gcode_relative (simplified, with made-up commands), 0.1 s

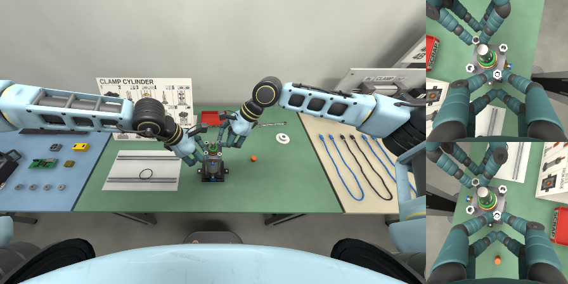R 433 -44 194, -9 44 -89, 98 20 0, 7, tips 19 -12 130, 19 12 130, -19 5 128, -19 -6 128. L 380 43 192, 9 -45 -89, -98 -20 0, 8, tips 18 12 130, 19 -12 131, -19 -6 128, -19 5 129. Base. Head 0 54. Camera 127 0 623, 58 0 -81, 0 -100 0

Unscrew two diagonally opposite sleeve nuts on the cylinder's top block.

T1 G91 G1 X0.0 Y0.0 Z0.0 A-0.1 B0.1 C1.4 S0.0
T2 G91 G1 X-0.4 Y0.1 Z-0.1 A0.0 B0.1 C1.5 S0.0
T2 M100 (thumb) 0.0 -1.5 0.7
